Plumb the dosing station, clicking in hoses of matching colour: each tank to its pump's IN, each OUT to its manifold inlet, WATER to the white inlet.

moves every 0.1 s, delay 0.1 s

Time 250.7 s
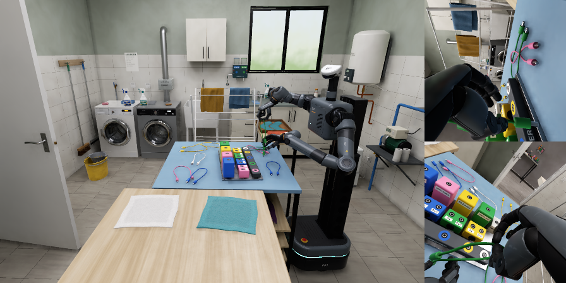C520 R587615672500600500400500508000t518546608i525560608m506545563r486543556e622581761 L592660659422562506507519402028t517475624i526431625m506431624r485431621e686652569

L500502497500500502500
hold
hold
hold
L500500500
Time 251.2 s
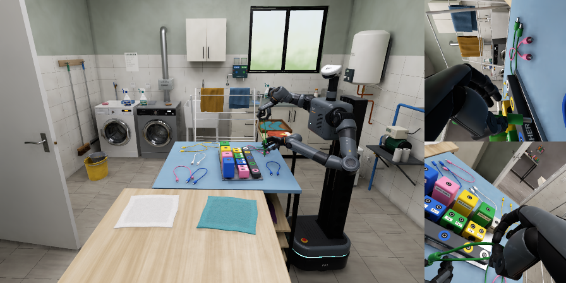C520 R587615672500600500400500509000t518546608i525560608m506545563r486543556e622581761 L592662657419558506506519402028t517475624i526431625m506431624r485431621e689652567

hold
hold
L498501497
L495503494e497494494
L494504492e497493493
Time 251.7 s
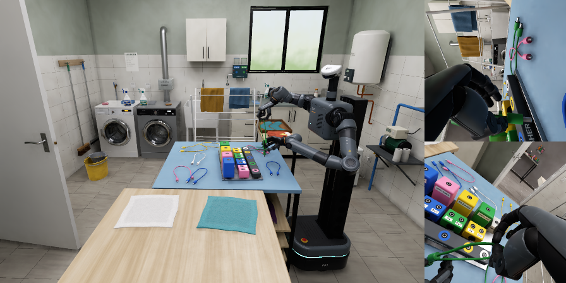C520 R587615672500600500400500509000t518546608i525560608m506545563r486543556e622581761 L592662656419558506506519402028t517475624i526431625m506431624r485431621e689651567

L495503492e499494495
Le500497497
L499501499
hold
hold
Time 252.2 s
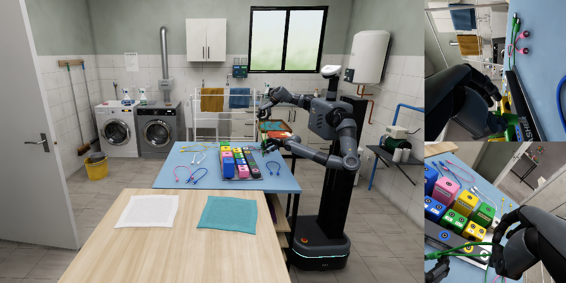C520 R587615672500600500400500508000t518546608i525560608m506545563r486543556e622582761 L590664654419558506506519402028t517475624i526431625m506431624r485431621e689649564

hold
hold
hold
hold
hold
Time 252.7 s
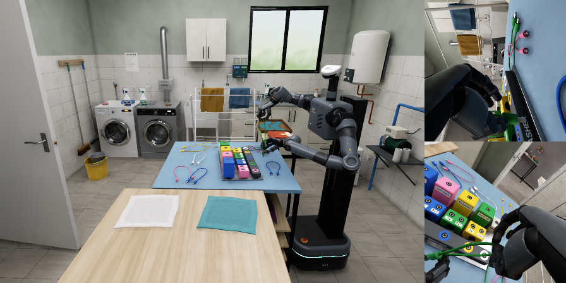C520 R587615672500600500400500509000t518546608i525560608m506545563r486543556e622582761 L590664654419558506506519402028t517475624i526431625m506431624r485431621e689649564

hold
Lt500501500i500499500m500499500r500499500
Lt500504500i500496500m500496500r500496500
hold
Lm500497500
